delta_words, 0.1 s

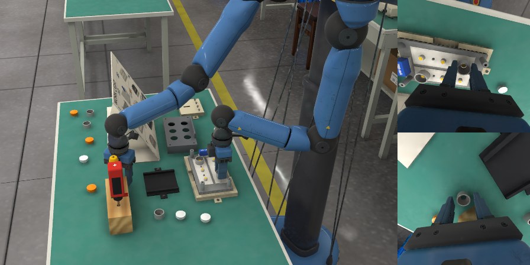R -256 1062 1291, 0 100 0, 95 0 -31, 46. L 85 1030 1297, 1 100 0, 20 0 -98, 31. Base. Camera 1089, 1 56 83, 100 -1 0

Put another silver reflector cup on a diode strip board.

R down 9 tipaway 0 L down 9 tipleft 1 close 4 B500500500
